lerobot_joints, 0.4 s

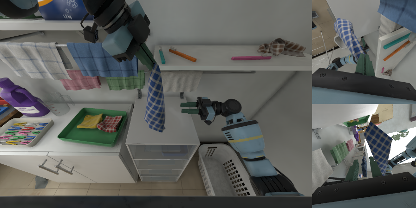R joints 44 25 -11 92 112 -77 -65, 498 -130 1048, 4 100 -3, -100 4 0, 30. L joints 153 30 -104 104 123 -56 -47, 447 13 1277, 29 -50 -82, 81 -33 49, 2. Torso joints 473. Base. Head 0 43. Camera 151 0 1398, 73 0 -68, 0 -100 0
{"right_j1.pos": 44.4, "right_j2.pos": 24.7, "right_j3.pos": -11.2, "right_j4.pos": 92.5, "right_j5.pos": 112.0, "right_j6.pos": -77.4, "right_j7.pos": -65.1, "right_grip.pos": 28, "left_j1.pos": 153.0, "left_j2.pos": 30.3, "left_j3.pos": -104.5, "left_j4.pos": 104.1, "left_j5.pos": 123.4, "left_j6.pos": -56.5, "left_j7.pos": -46.9, "left_grip.pos": 2, "t1.pos": 472.9, "forward.pos": 0.0, "left.pos": 0.0, "turn_left.pos": 0.0, "pan.pos": 0.0, "tilt.pos": 43.1}

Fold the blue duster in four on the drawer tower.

{"right_j1.pos": 44.4, "right_j2.pos": 24.7, "right_j3.pos": -11.2, "right_j4.pos": 92.5, "right_j5.pos": 112.0, "right_j6.pos": -77.3, "right_j7.pos": -65.0, "right_grip.pos": 28, "left_j1.pos": 152.7, "left_j2.pos": 29.1, "left_j3.pos": -103.2, "left_j4.pos": 103.0, "left_j5.pos": 122.2, "left_j6.pos": -59.7, "left_j7.pos": -31.9, "left_grip.pos": 0, "t1.pos": 472.4, "forward.pos": 0.1, "left.pos": -0.2, "turn_left.pos": 0.0, "pan.pos": 0.0, "tilt.pos": 43.1}
